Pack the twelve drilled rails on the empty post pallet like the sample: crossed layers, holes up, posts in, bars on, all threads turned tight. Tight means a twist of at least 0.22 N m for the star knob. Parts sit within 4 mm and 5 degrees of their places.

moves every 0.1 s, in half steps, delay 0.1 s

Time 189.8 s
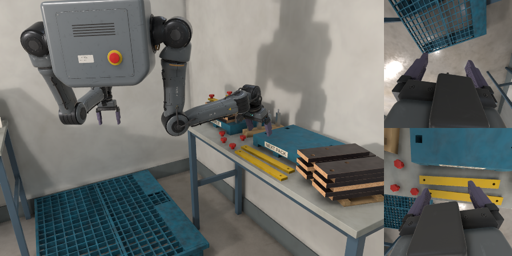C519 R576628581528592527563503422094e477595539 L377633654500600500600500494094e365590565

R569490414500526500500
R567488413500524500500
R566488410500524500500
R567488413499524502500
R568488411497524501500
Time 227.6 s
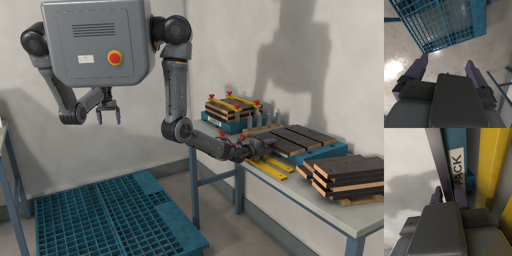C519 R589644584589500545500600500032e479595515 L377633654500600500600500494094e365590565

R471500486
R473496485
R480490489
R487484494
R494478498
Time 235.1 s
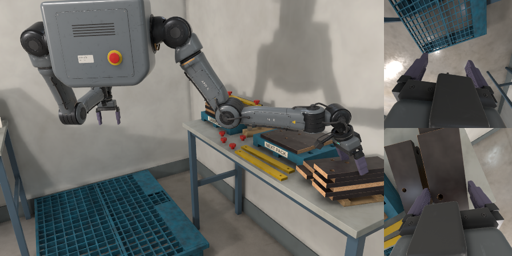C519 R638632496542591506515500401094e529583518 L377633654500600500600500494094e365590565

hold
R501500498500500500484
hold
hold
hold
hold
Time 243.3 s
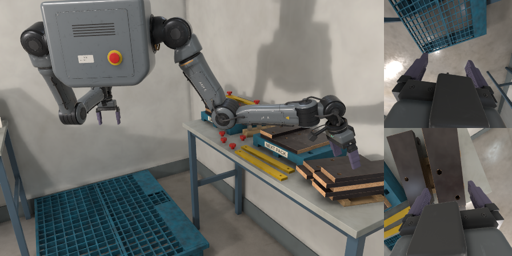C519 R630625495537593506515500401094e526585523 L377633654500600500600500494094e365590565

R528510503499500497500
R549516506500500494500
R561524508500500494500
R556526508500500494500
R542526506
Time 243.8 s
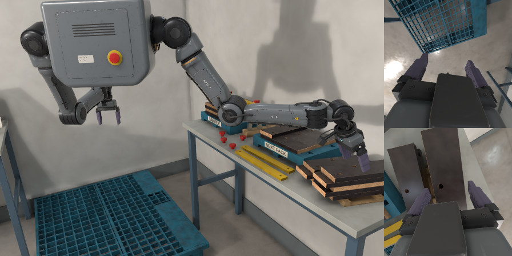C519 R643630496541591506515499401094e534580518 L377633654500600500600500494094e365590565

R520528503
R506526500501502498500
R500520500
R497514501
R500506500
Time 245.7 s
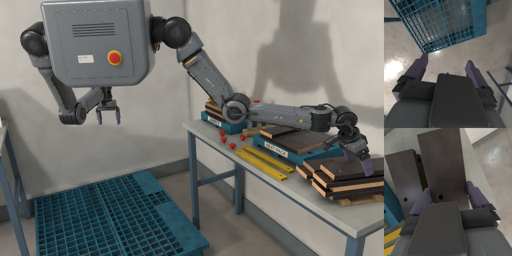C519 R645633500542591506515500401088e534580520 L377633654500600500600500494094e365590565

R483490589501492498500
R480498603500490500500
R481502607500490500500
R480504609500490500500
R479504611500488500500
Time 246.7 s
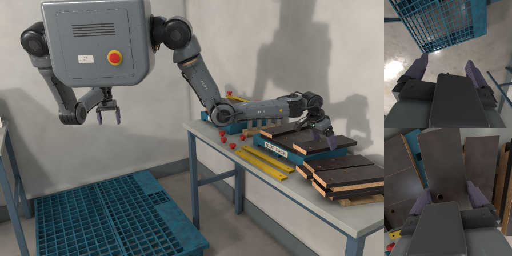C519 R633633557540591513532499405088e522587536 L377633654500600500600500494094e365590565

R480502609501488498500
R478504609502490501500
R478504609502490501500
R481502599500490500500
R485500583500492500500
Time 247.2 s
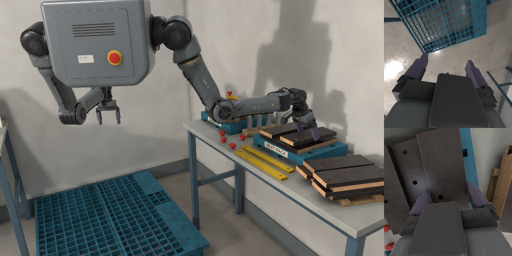C519 R627635587539591517542500409088e523585543 L377633654500600500600500494094e365590565

R491498558500494500500
R492500535
R497500516
hold
hold
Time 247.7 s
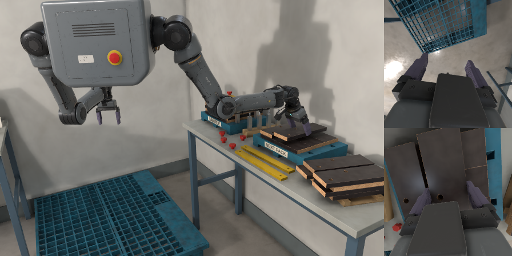C519 R625635598538591518545499411088e524584546 L377633654500600500600500494094e365590565

hold
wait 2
R500502500
R500508500
R500516500
R500518500
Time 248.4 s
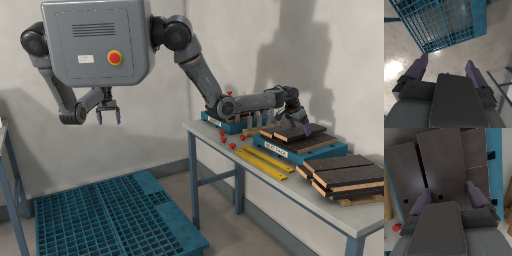C519 R625637598538591518545499411088e524584546 L377633654500600500600500494094e365590565

R500514500502498501500
R502512501502498501510
hold
hold
hold
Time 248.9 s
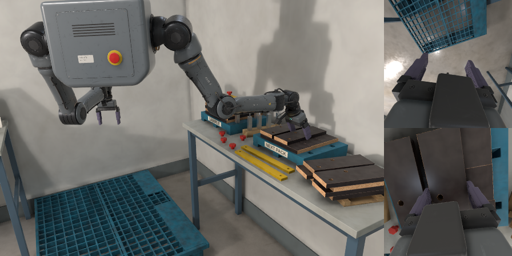C519 R625640598538591519545500411088e524584547 L377633654500600500600500494094e365590565

hold
hold
R498500499
R498494499
R500484500
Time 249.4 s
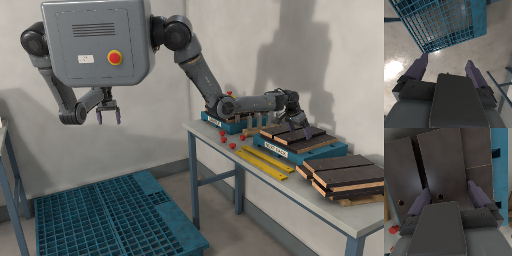C519 R625639598538591519545500411094e524584547 L377633654500600500600500494094e365590565

R500472494
R499462483500502500500
R498464461500504500500
R498472438499506502500
R497484415497508501500
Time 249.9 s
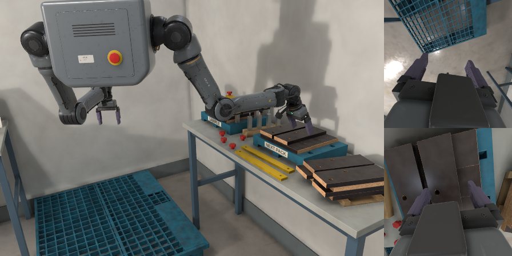C519 R625631590538591518543500410094e521586544 L377633654500600500600500494094e365590565

R498494400497508501500
R498500394499510502500
R498500394499510502500
R498500394499510502500
R497500391499510502500
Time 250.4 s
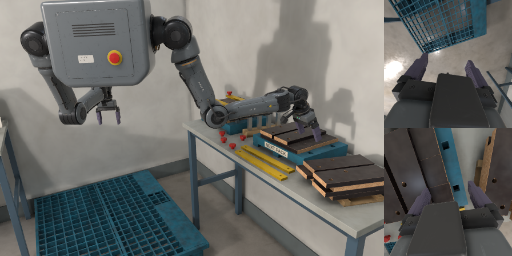C519 R624630561538591514535500406094e515590537 L377633654500600500600500494094e365590565

R497500391499510502500
R496500393499508502500
R498500394497508501500
R498500394497510501500
R498498392499510502500
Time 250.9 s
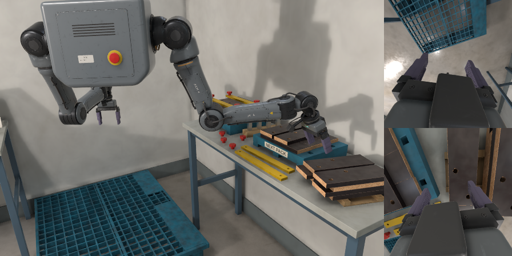C519 R623630531538592510527500404094e513591533 L377633654500600500600500494094e365590565

R497498391499510502500
R496500393499510502500
R498500394499510502500
R498500404499508502500
R498500419498506499500
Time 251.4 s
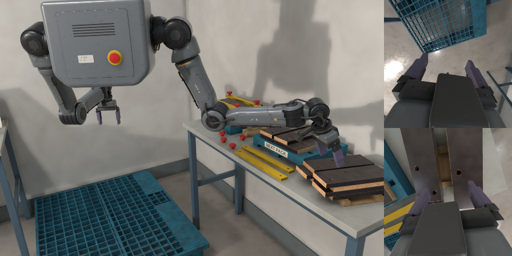C519 R623629502537593507518501402094e518589529 L377633654500600500600500494094e365590565

R498500444498506499500
R498500468
R501500485
R499500496
hold
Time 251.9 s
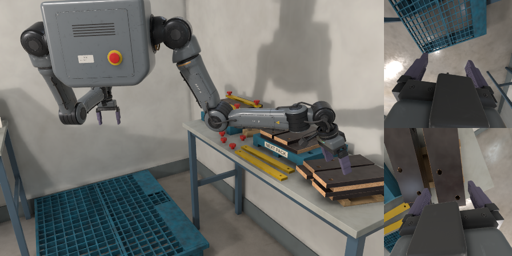C519 R623629493538592506516500401094e520588526 L377633654500600500600500494094e365590565

hold
R514504503
R528510503501500498500
R549516506501502496500
R563524508502502494500
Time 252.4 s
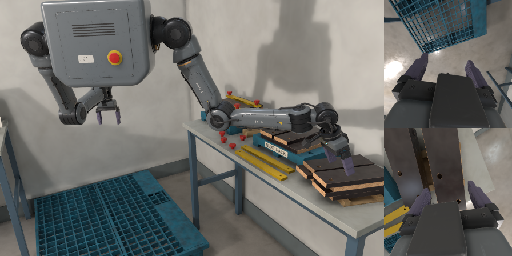C519 R629632494539592506515500401094e524586524 L377633654500600500600500494094e365590565

R557526506500500494500
R540528505499500496500
R520528503
R506526502501500498500
R500520500
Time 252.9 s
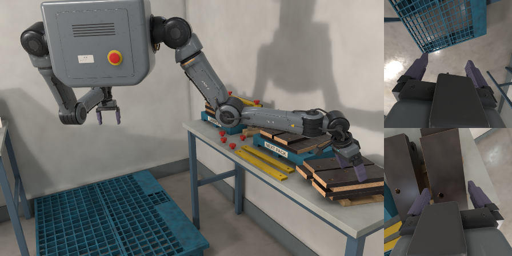C519 R638639496541591506515500401094e530583520 L377633654500600500600500494094e365590565

R500514500
hold
R500500500
R500500500500500500484
hold
hold
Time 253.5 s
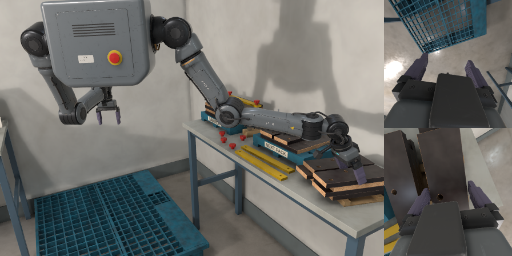C519 R638641496542591506515500401094e530583520 L377633654500600500600500494094e365590565

hold
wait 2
R500498500500500500490
R500492500
R499484502
R501474511
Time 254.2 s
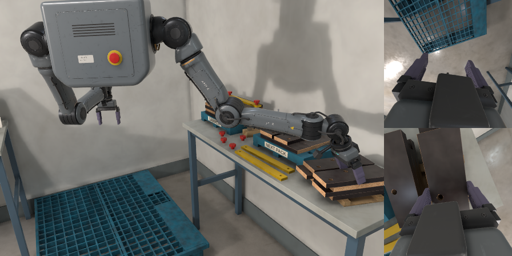C519 R638640496541591506515500401088e530583520 L377633654500600500600500494094e365590565

R502470526500496500500
R500472549500494500500
R500478568500492500500
R500490587500490500500
R500498599501488498500
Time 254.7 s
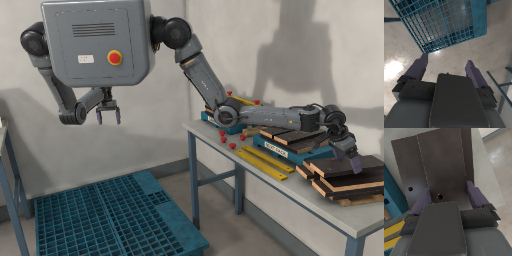C519 R638634508541591508520500402088e527585526 L377633654500600500600500494094e365590565

R499500603501488498500
R499498603500488500500
R501500604500488500500
R501500604502488501500
R499500603502488501500
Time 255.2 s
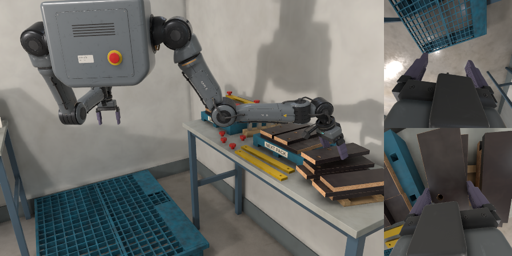C519 R637635537540591513531500405088e525586534 L377633654500600500600500494094e365590565

R501498604501488498500
R501498604501488498500
R498500601500488500500
R500500589500488500500
R500500574500490500500
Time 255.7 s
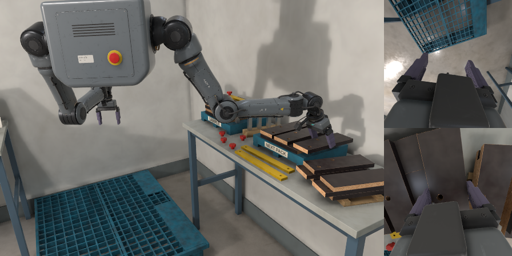C519 R637635565538591517541500409088e527584540 L377633654500600500600500494094e365590565

R500498551
R499498529502498501500
R500498513502498501500
hold
hold
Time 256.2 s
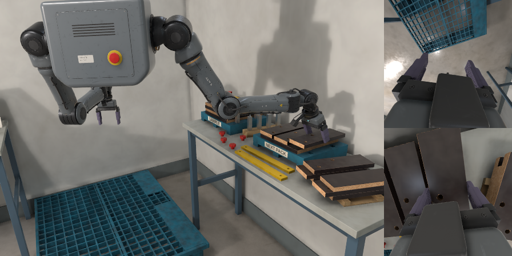C519 R637635575537591519545500411088e528582543 L377633654500600500600500494094e365590565

hold
R500502500
R500508500
R500516500
R500520500
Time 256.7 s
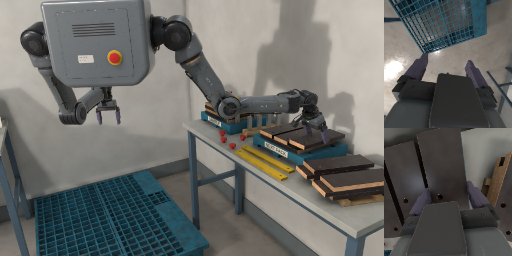C519 R637637575537591519545500411088e528582543 L377633654500600500600500494094e365590565

R500516500
R502512501499500497510
hold
hold
hold
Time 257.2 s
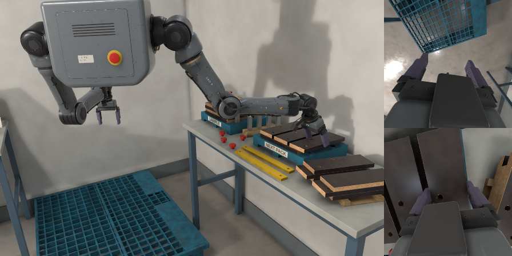C519 R637640575538591519545500411094e528582542 L377633654500600500600500494094e365590565

hold
hold
R500500500502500501500
R502500501503500503500
R502498501507500504500
R506492500515500507500
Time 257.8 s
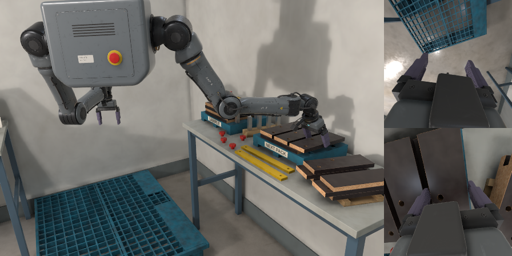C519 R637640575537591521545503411094e529582543 L377633654500600500600500494094e365590565

R508490501520500509500
R510488501520500509500
R507490504518500510500
R501494509512500508500
R498496512506500502500
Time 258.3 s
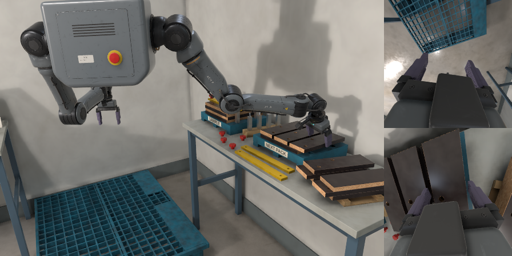C519 R639637576529589536544521413094e534577548 L377633654500600500600500494094e365590565

R492500518502500501500
R487500525
R487500527
R488500523
R490500516
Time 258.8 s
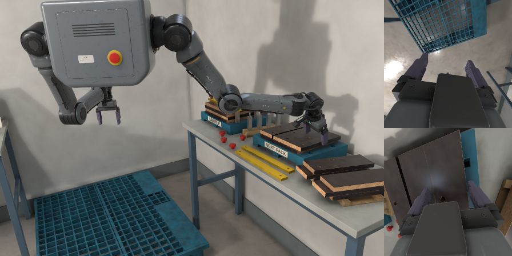C519 R636637582529588537544522413094e531578550 L377633654500600500600500494094e365590565

R494500511
hold
hold
hold
R500494500
R501486496
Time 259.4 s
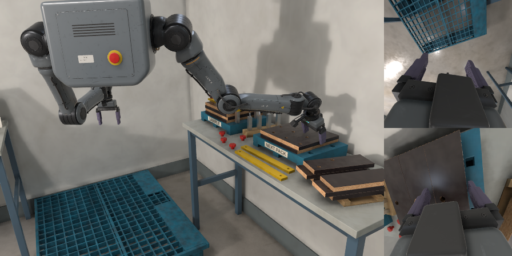C519 R635637583529588537544522413094e531578551 L377633654500600500600500494094e365590565

R502476488
R501470477500502500500
R498472457496506501500
R491480438494508500500
R486494417492512499500
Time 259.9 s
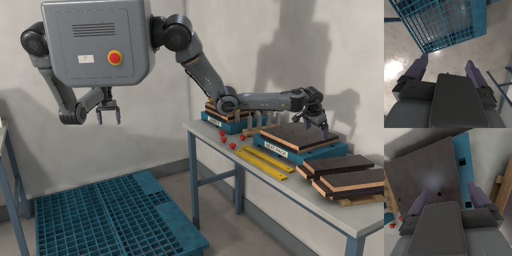C519 R635630574530589534541520411094e528581549 L377633654500600500600500494094e365590565

R480506403487516500500
R478510397485516499500
R476510395487516500500
R477512393487518500500
R478512396485518499500
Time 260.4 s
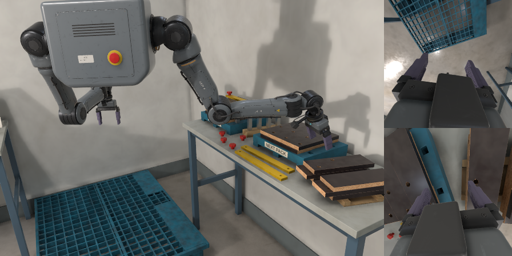C519 R629632546535592518526509404094e520588538 L377633654500600500600500494094e365590565

R481510407488514498500
R484508423490512499500
R488504447492510499500
R494502468
R498502487498502499500
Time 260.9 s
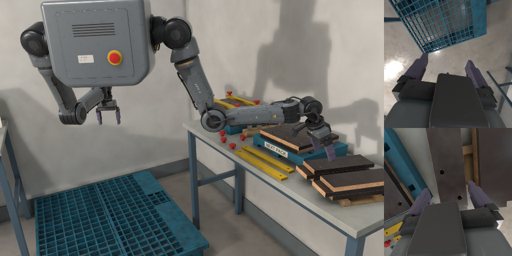C519 R625634527537593506516500401094e515590530 L377633654500600500600500494094e365590565

R499500496
hold
R500500500
R502502501
R510504501499500502500
R520506503499500504500
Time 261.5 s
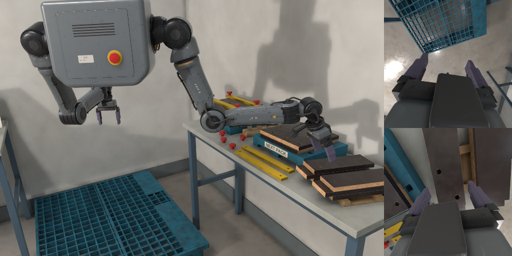C519 R625634527537593506516500401094e515590529 L377633654500600500600500494094e365590565

R537512504499500508500
R549520506498502512500
R554522508498502512500
R551524506499500510500
R534524505499500508500
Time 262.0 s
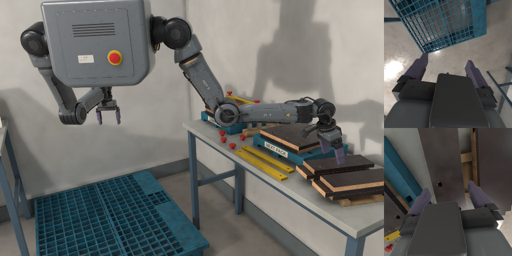C519 R637639528528596504515500401094e533581527 L377633654500600500600500494094e365590565

R518524502
R506524502
R500520500
R498514499500500500500
R500510500
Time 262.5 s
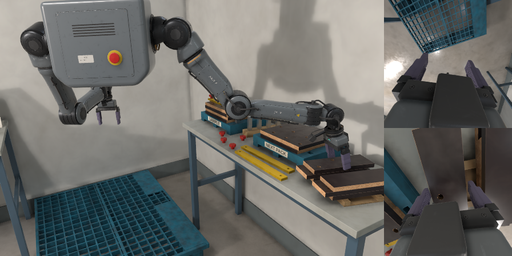C519 R641645529526597504515500401094e537578527 L377633654500600500600500494094e365590565

hold
hold
R500500500500500500484
hold
hold
hold
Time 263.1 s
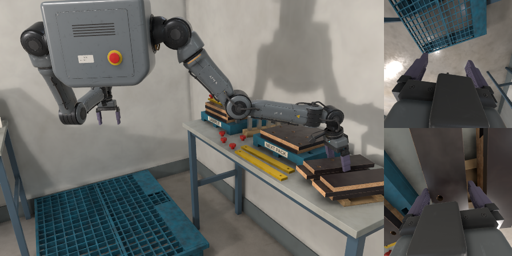C519 R641646529525597504515500401089e537578527 L377633654500600500600500494094e365590565

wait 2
R500498500500500500490
R500492500500500500490
R500482500
R502464501
R502450501
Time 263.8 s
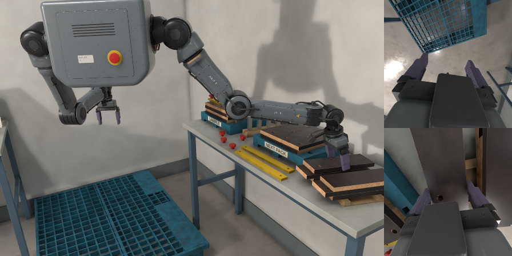C519 R640644529525597504515500401088e537578527 L377633654500600500600500494094e365590565

R500442506500504500500
R497444516500508500500
R491458533500516500500
R488474547500524500500
R484490560500530500500
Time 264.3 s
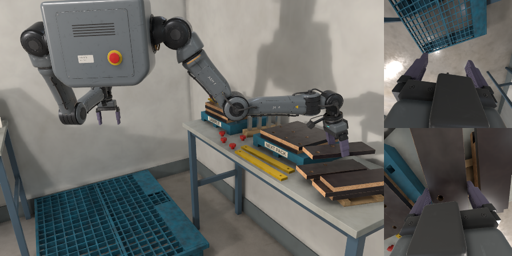C519 R639631534526597501505500400088e534580530 L377633654500600500600500494094e365590565

R481496568500534500500
R481498570500534500500
R481500570500534500500
R480500571500536500500
R480500571500536500500
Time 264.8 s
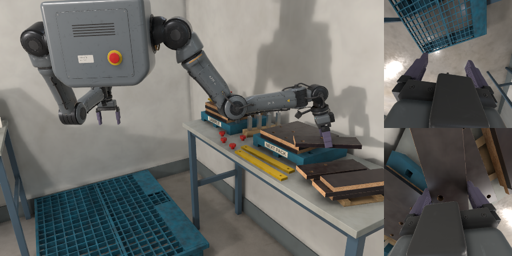C519 R634630552525597492472500404088e533580534 L377633654500600500600500494094e365590565

R480498571502534501500
R480498571502534501500
R480500571500536500500
R480500571500536500500
R480500573500534500500
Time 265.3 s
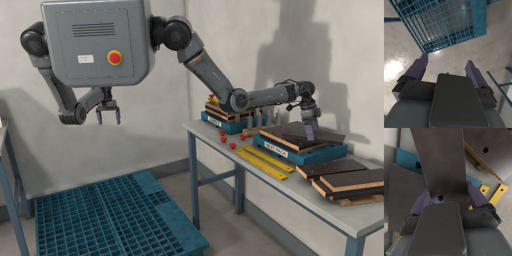C519 R628631572521597485441500419088e537576544 L377633654500600500600500494094e365590565

R480498573500534500500
R480498571500536500500
R481498570500536500500
R481498563500530500500e507466553
R484500554502524501500e506468544
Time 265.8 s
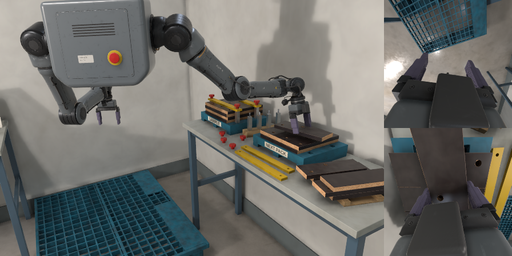C519 R622631592514597478417500444088e540566560 L377633654500600500600500494094e365590565

R490500537502518501500e503474535
R495496521500512500500
R499496510
hold
R500500500
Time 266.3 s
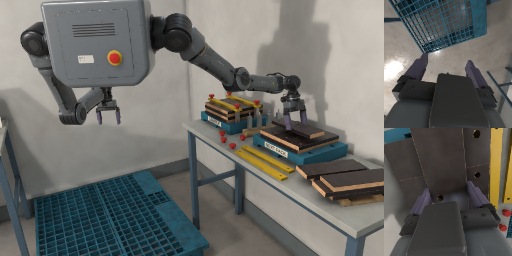C519 R620631599511597477411500455088e541562565 L377633654500600500600500494094e365590565

hold
hold
hold
R500502500
R499508502
R499516502501502498500
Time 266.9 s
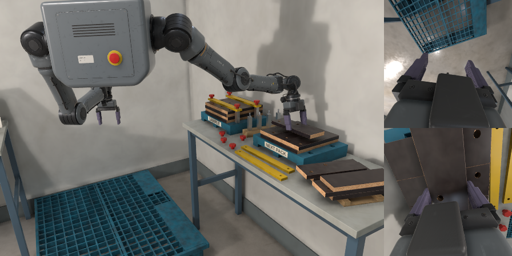C519 R620632599511597477411499455088e541562565 L377633654500600500600500494094e365590565

R501518503
R502516501
R502512501500500500510
hold
hold
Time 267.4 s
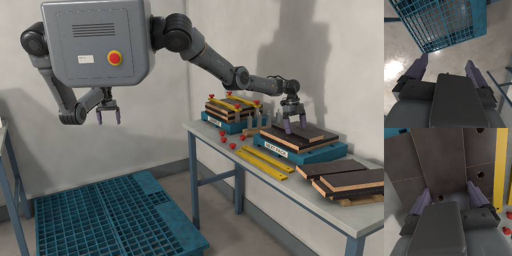C519 R619636599512597477410500456088e541561567 L377633654500600500600500494094e365590565

hold
hold
R500494500
R500484500
R502470494500496500500
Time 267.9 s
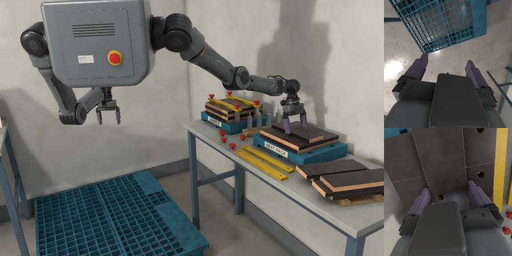C519 R620634599512597477411500455094e541561566 L377633654500600500600500494094e365590565

R501462485501494498500
R499466470501486496500
R496476454500478494500
R497490440501470492500
R498502430501466492500
